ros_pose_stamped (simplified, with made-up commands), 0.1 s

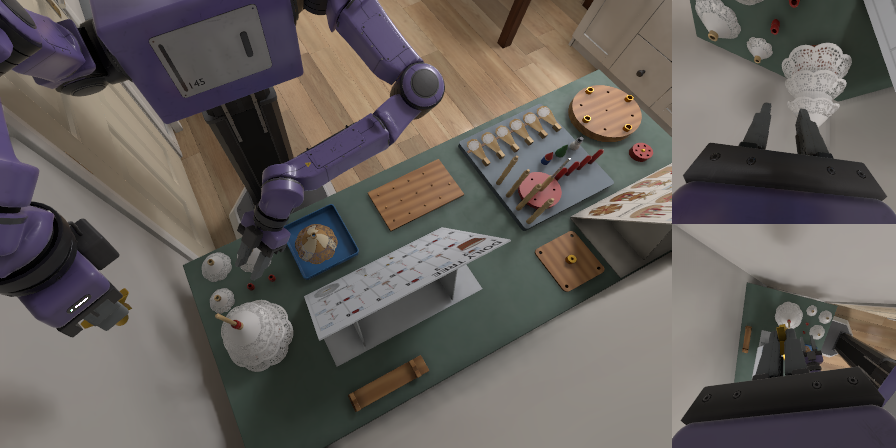R 601 -205 588, 9 -17 -98, -89 -47 0, 10. L 468 -110 201, 33 -63 -71, 89 45 1, 36. Camera 768 14 973, -38 10 -92, 39 92 -6
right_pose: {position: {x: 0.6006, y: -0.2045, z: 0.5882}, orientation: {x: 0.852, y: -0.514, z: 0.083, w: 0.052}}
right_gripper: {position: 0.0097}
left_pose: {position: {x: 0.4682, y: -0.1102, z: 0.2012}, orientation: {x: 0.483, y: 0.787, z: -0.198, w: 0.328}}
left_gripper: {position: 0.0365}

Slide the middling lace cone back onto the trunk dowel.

right_pose: {position: {x: 0.6006, y: -0.2047, z: 0.5883}, orientation: {x: 0.852, y: -0.514, z: 0.084, w: 0.052}}
right_gripper: {position: 0.0002}
left_pose: {position: {x: 0.4151, y: -0.0926, z: 0.1590}, orientation: {x: 0.563, y: 0.733, z: -0.232, w: 0.304}}
